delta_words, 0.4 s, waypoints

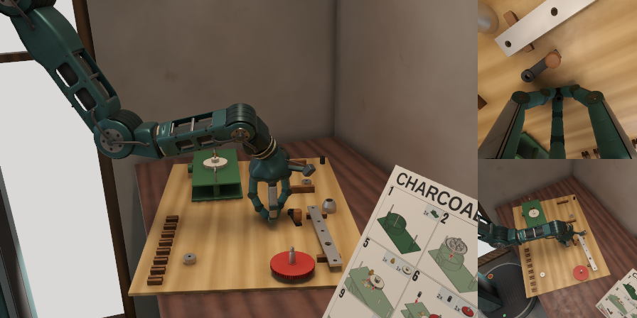R 46 534 1010, 0 100 0, -83 0 -56, 9, tips 0 -11 152, 13 8 153, -10 6 153. Base. Camera 562, -2 37 93, 100 5 0

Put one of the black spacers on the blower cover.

R left 20 up 23 away 20 ccw 1 close 9t500512494i484491490m515491490
